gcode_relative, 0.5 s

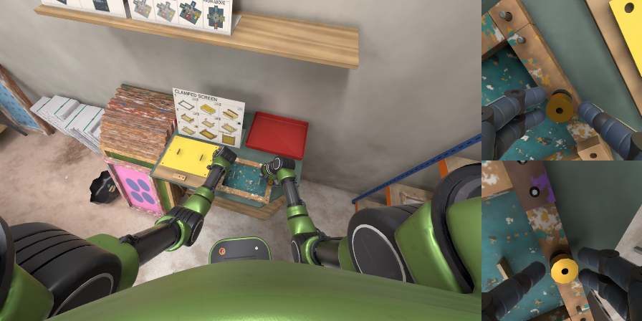R 447 -196 54, -11 -16 -98, -55 -81 19, 31, tips 0 -24 146, 12 24 147, -12 23 146. L 545 57 55, -6 -4 -100, 84 54 -7, 30, tips 0 24 146, 12 -23 146, -12 -23 146. Base. Head -5 62. Camera 98 -6 987, 47 -4 -88, -8 -100 0

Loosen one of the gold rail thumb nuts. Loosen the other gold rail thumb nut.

T1 G91 G1 X-0.3 Y0.3 Z0.5 A0.0 B-0.4 C3.0 S4.2
T1 M100 (thumb) 0.0 6.4 -0.9
T1 M100 (index) 0.0 -8.2 -0.7
T1 M100 (middle) 0.0 -6.3 -0.5
T2 G91 G1 X-0.6 Y0.5 Z0.0 A0.0 B0.1 C3.0 S17.1
T2 M100 (thumb) 0.0 -4.7 0.0
T2 M100 (index) 0.0 5.9 -0.6
T2 M100 (middle) 0.0 6.2 -0.6
